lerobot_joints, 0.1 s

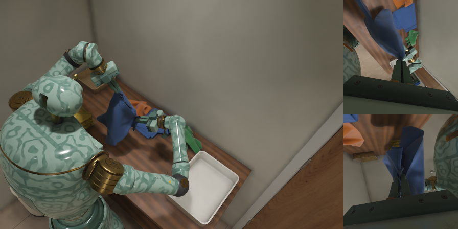R joints 57 40 -50 100 149 -83 -43, 431 -56 258, -29 90 -33, -95 -31 -1, 4. L joints 102 17 -47 119 145 -138 -150, 368 11 461, 30 -39 -87, 76 -45 47, 3. Torso joints 319. Base. Camera -179 -615 1249, 57 34 -75, 61 -78 10
{"right_j1.pos": 57.1, "right_j2.pos": 40.0, "right_j3.pos": -49.9, "right_j4.pos": 99.8, "right_j5.pos": 148.5, "right_j6.pos": -83.2, "right_j7.pos": -42.9, "right_grip.pos": 4, "left_j1.pos": 102.4, "left_j2.pos": 16.8, "left_j3.pos": -46.5, "left_j4.pos": 118.5, "left_j5.pos": 145.1, "left_j6.pos": -137.7, "left_j7.pos": -150.5, "left_grip.pos": 3, "t1.pos": 319.2, "forward.pos": 0.0, "left.pos": 0.0, "turn_left.pos": 0.0}

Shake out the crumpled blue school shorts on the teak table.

{"right_j1.pos": 54.9, "right_j2.pos": 39.6, "right_j3.pos": -49.0, "right_j4.pos": 100.4, "right_j5.pos": 147.9, "right_j6.pos": -81.0, "right_j7.pos": -44.2, "right_grip.pos": 0, "left_j1.pos": 102.1, "left_j2.pos": 16.7, "left_j3.pos": -45.9, "left_j4.pos": 118.6, "left_j5.pos": 145.6, "left_j6.pos": -139.5, "left_j7.pos": -154.1, "left_grip.pos": 0, "t1.pos": 319.3, "forward.pos": -0.1, "left.pos": 0.0, "turn_left.pos": 0.0}
